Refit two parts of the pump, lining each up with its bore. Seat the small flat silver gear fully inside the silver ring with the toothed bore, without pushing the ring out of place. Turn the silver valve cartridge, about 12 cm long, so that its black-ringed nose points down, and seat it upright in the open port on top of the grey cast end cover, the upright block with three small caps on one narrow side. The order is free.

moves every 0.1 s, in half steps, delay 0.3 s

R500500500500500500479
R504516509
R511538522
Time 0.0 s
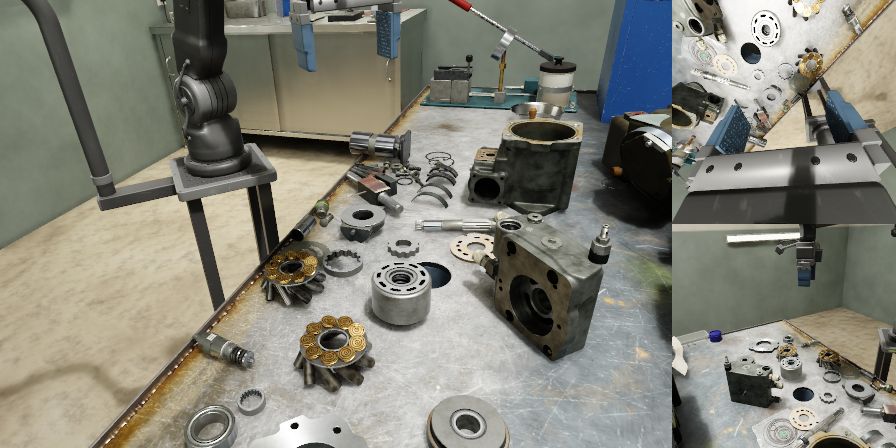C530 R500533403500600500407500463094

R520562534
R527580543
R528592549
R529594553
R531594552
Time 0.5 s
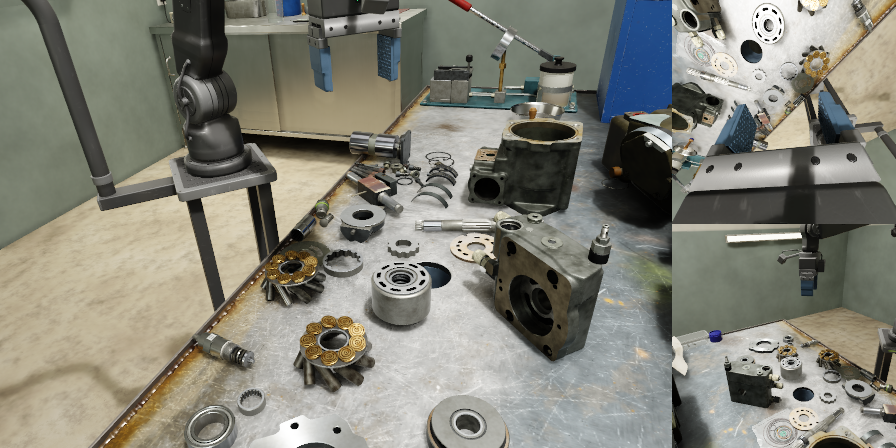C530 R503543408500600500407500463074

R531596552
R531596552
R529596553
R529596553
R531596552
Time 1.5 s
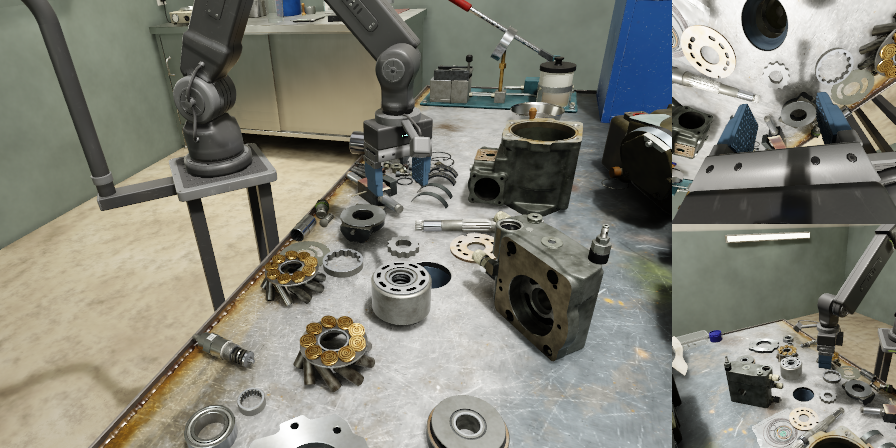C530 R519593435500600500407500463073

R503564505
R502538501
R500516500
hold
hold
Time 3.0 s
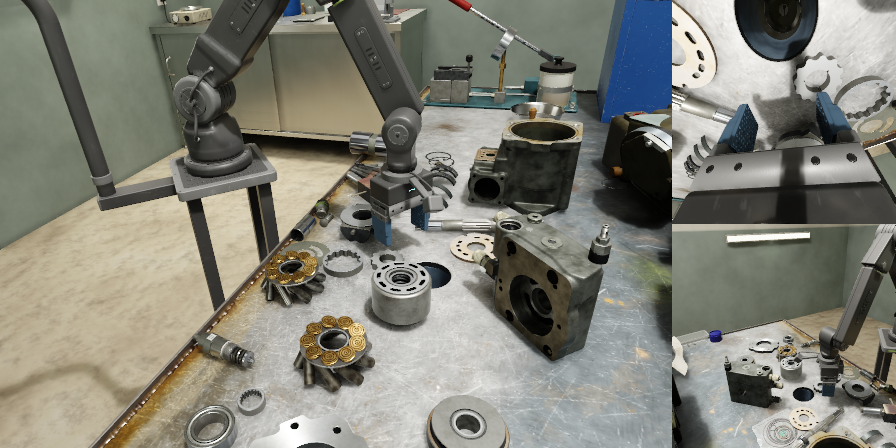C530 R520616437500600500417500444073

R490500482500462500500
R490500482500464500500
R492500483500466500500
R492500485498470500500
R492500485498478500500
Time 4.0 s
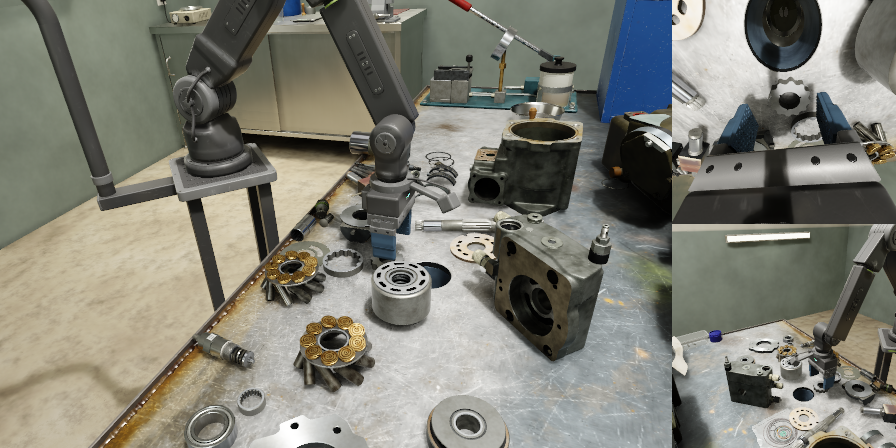C530 R515616428500600500459500409073

hold
R494520499
R485538499500498500500
R485542499
R494532499
R500518498
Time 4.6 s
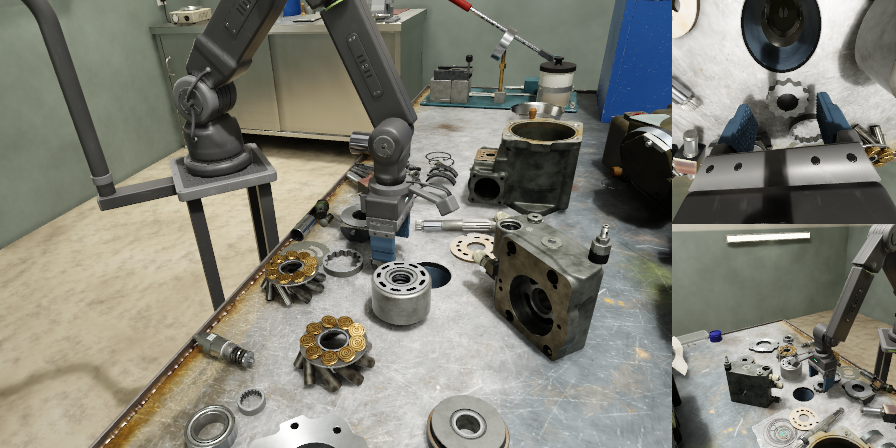C530 R514619428500600500460500409073

R500506500
hold
hold
R500500500500500500460
R500500500500500500460
R500500500500500500460
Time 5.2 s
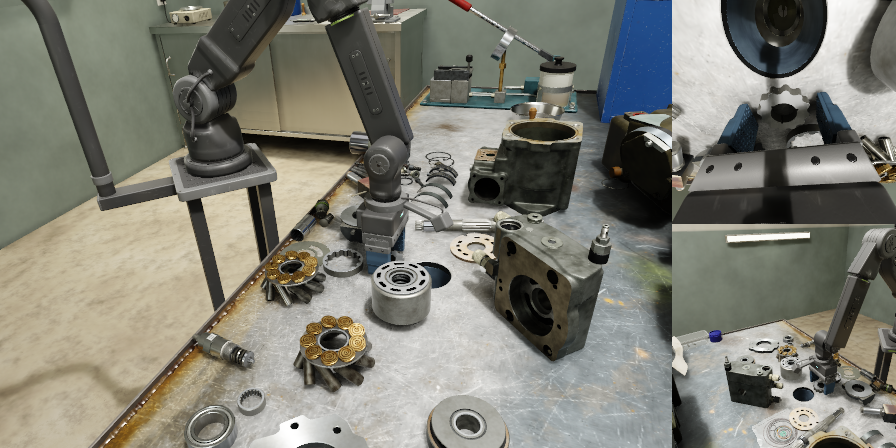C530 R512624428500600500460500408073

R500500500500500500460
R500500500500500500460
R500500500500500500490
R500500500500500500490
R500500500500500500490
hold
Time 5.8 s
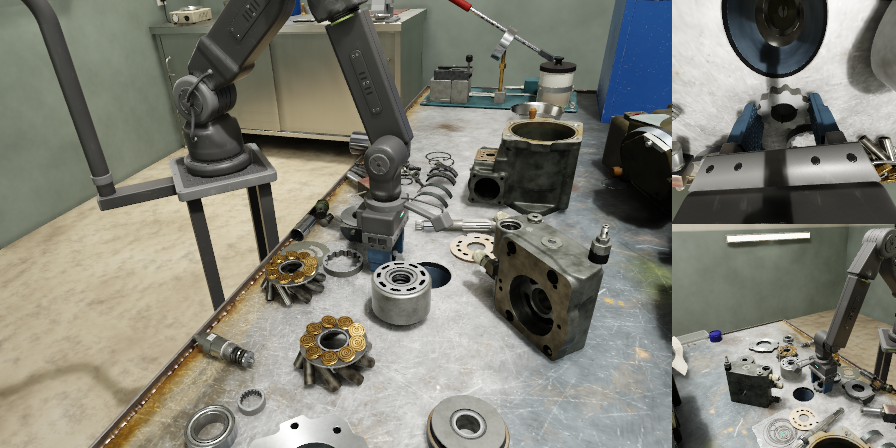C530 R512624428500600500460500408057

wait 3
R500480500502498501500
R498460500503494503500
R494448499505486505500
R486450501509480510500
R474458502511474512500
R460468503511472514500
R447482502511472514500
R445492503511474514500
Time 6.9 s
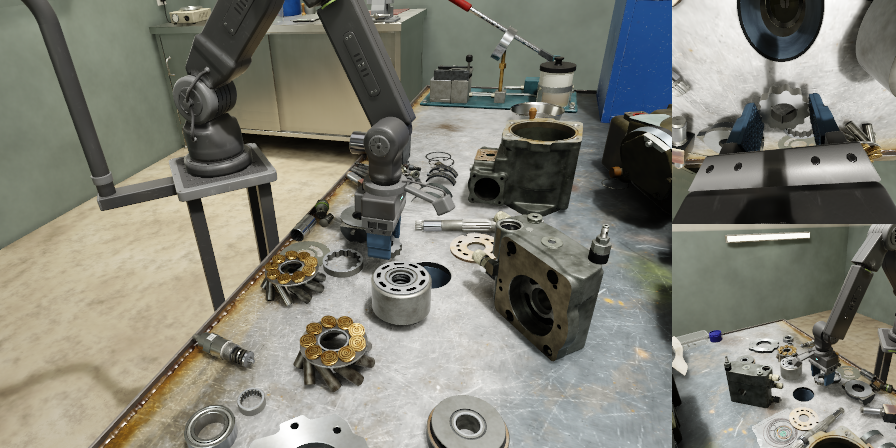C530 R511615428496600504469502405057

R449504502511476514500
R457510502509478512500
R469518501506486507500
R480524501503494503500
R489518498
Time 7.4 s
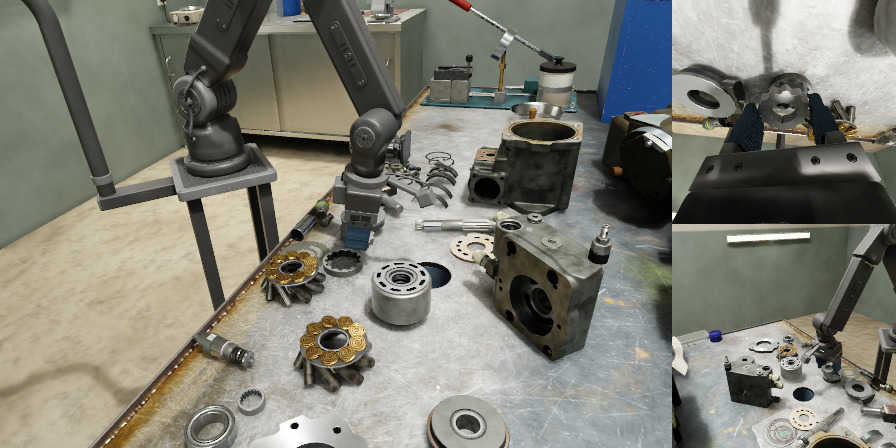C530 R499611429482598511492510401057

hold
hold
hold
R500502500
R498506500
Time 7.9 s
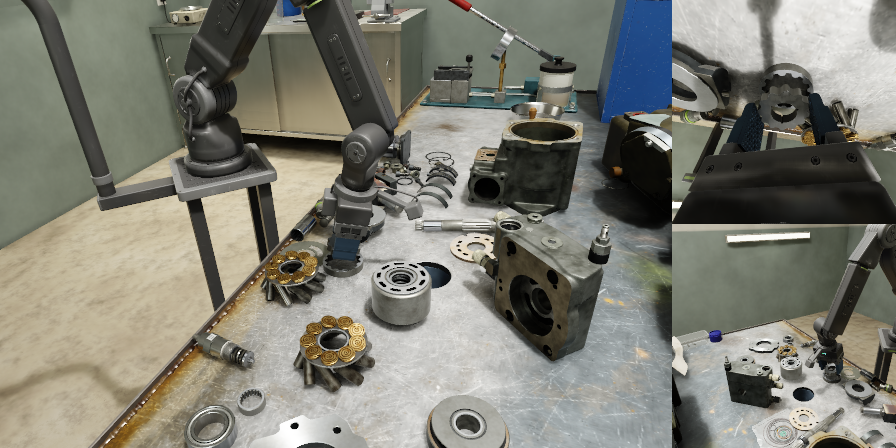C530 R494615429478597513498513401057

R498510499
R497510497500498500500
R498510499
R500510500
R500510500
R500508500
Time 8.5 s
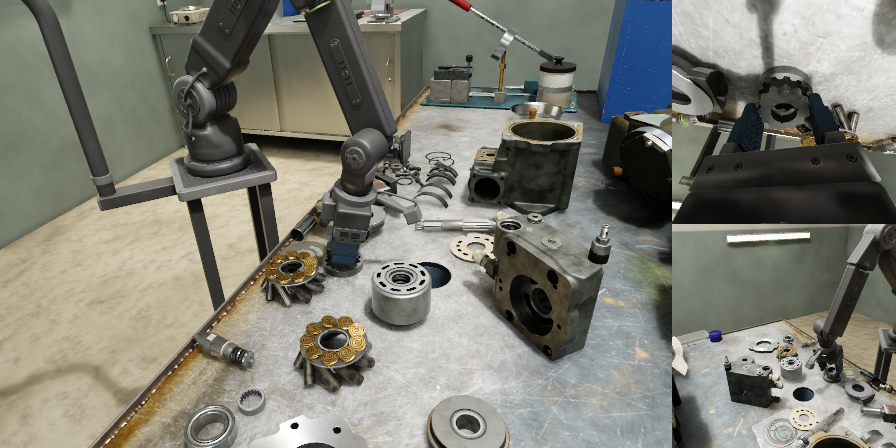C530 R493617429478597513499513401057

R500506500
R502502500
R503500497
R503500497
R504500499500500498500
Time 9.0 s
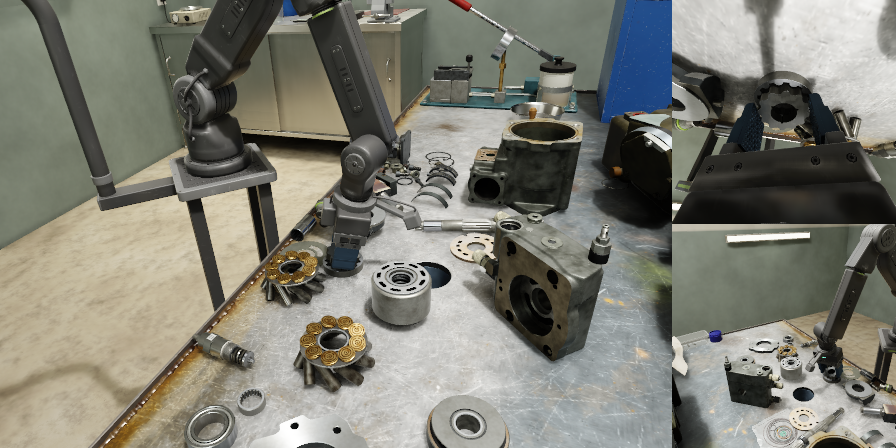C530 R493620429478597513499513401057

R502502500496500493500
R500504500493500487500
R498504500492500485500
R498504500492500485500
R498504500492500485500
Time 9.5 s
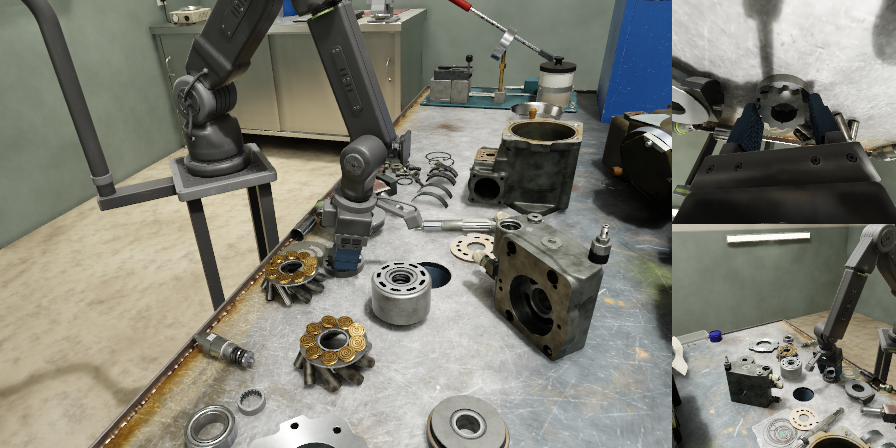C530 R494620428481598511499511401057

R500506500493500487500
R500504500493500487500
R499504502493500489500
R497504503493500489500
hold
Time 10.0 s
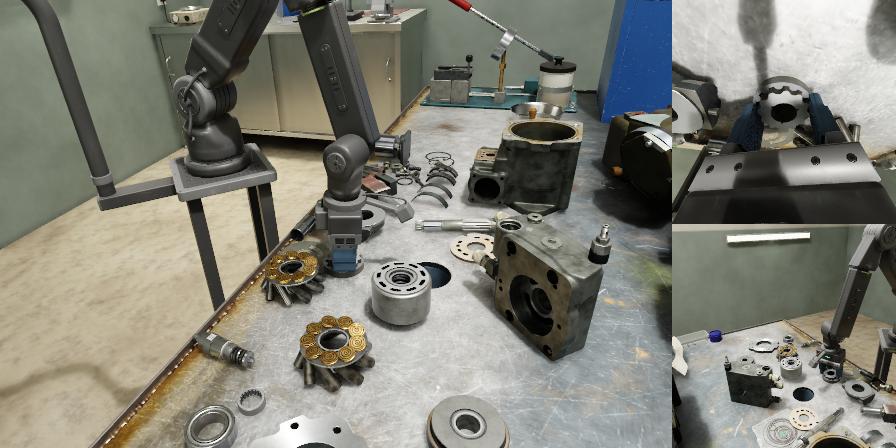C530 R493622428494600504500504400057

R498500500
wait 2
R500500500500502498510
R500500500500500498508
R500500500500500500500
hold
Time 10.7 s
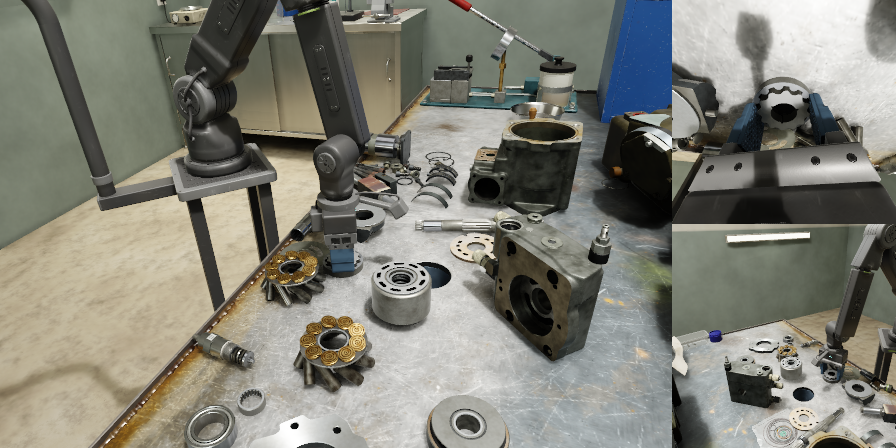C530 R493622429500600500500500400057

hold
hold
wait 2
R498472499500500500486
R495444495
R478428478500502498500
